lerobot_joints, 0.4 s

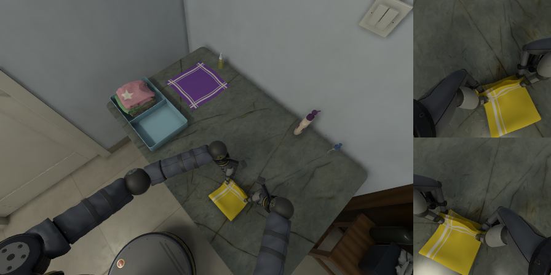R joints 79 6 -88 31 98 -69 30, 668 -40 33, -52 34 -78, 84 6 -54, 0, tips 15 37 125, 16 52 126, 6 45 63, -10 43 56, -22 42 51. L joints 63 9 -43 46 55 -83 39, 661 71 34, -47 -41 -78, -84 -6 53, 0, tips 15 -37 125, 16 -52 126, 7 -45 64, -10 -42 57, -22 -42 51. Torso joints 600. Base. Camera 469 -21 876, 27 35 -90, 76 -65 -2
{"right_j1.pos": 78.9, "right_j2.pos": 5.8, "right_j3.pos": -87.7, "right_j4.pos": 30.7, "right_j5.pos": 98.3, "right_j6.pos": -69.2, "right_j7.pos": 30.0, "right_grip.pos": 0, "right_thumb_x.pos": 14.7, "right_thumb_y.pos": 37.4, "right_thumb_z.pos": 125.2, "right_index_x.pos": 16.5, "right_index_y.pos": 51.7, "right_index_z.pos": 125.7, "right_middle_x.pos": 6.4, "right_middle_y.pos": 44.8, "right_middle_z.pos": 62.9, "right_ring_x.pos": -10.2, "right_ring_y.pos": 42.8, "right_ring_z.pos": 55.8, "right_little_x.pos": -21.9, "right_little_y.pos": 41.6, "right_little_z.pos": 50.7, "left_j1.pos": 63.0, "left_j2.pos": 9.2, "left_j3.pos": -43.3, "left_j4.pos": 46.4, "left_j5.pos": 54.6, "left_j6.pos": -83.3, "left_j7.pos": 39.2, "left_grip.pos": 0, "left_thumb_x.pos": 14.5, "left_thumb_y.pos": -37.5, "left_thumb_z.pos": 125.4, "left_index_x.pos": 16.4, "left_index_y.pos": -52.3, "left_index_z.pos": 125.9, "left_middle_x.pos": 6.6, "left_middle_y.pos": -44.7, "left_middle_z.pos": 63.7, "left_ring_x.pos": -10.0, "left_ring_y.pos": -42.5, "left_ring_z.pos": 56.9, "left_little_x.pos": -21.8, "left_little_y.pos": -41.9, "left_little_z.pos": 51.2, "t1.pos": 600.5, "forward.pos": 0.0, "left.pos": 0.0, "turn_left.pos": 0.0}

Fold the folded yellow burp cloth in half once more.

{"right_j1.pos": 78.7, "right_j2.pos": 4.0, "right_j3.pos": -87.5, "right_j4.pos": 27.1, "right_j5.pos": 98.5, "right_j6.pos": -69.7, "right_j7.pos": 28.3, "right_grip.pos": 0, "right_thumb_x.pos": 16.9, "right_thumb_y.pos": 58.4, "right_thumb_z.pos": 117.2, "right_index_x.pos": 20.4, "right_index_y.pos": 32.6, "right_index_z.pos": 117.9, "right_middle_x.pos": 6.4, "right_middle_y.pos": 44.0, "right_middle_z.pos": 63.4, "right_ring_x.pos": -10.2, "right_ring_y.pos": 42.7, "right_ring_z.pos": 55.8, "right_little_x.pos": -21.4, "right_little_y.pos": 41.4, "right_little_z.pos": 51.0, "left_j1.pos": 63.7, "left_j2.pos": 8.3, "left_j3.pos": -43.2, "left_j4.pos": 43.6, "left_j5.pos": 54.9, "left_j6.pos": -83.1, "left_j7.pos": 37.9, "left_grip.pos": 0, "left_thumb_x.pos": 15.7, "left_thumb_y.pos": -50.4, "left_thumb_z.pos": 121.2, "left_index_x.pos": 18.3, "left_index_y.pos": -41.1, "left_index_z.pos": 122.0, "left_middle_x.pos": 6.6, "left_middle_y.pos": -44.5, "left_middle_z.pos": 63.0, "left_ring_x.pos": -10.1, "left_ring_y.pos": -42.5, "left_ring_z.pos": 57.0, "left_little_x.pos": -21.1, "left_little_y.pos": -41.1, "left_little_z.pos": 51.7, "t1.pos": 600.5, "forward.pos": 0.2, "left.pos": 0.0, "turn_left.pos": 0.0}
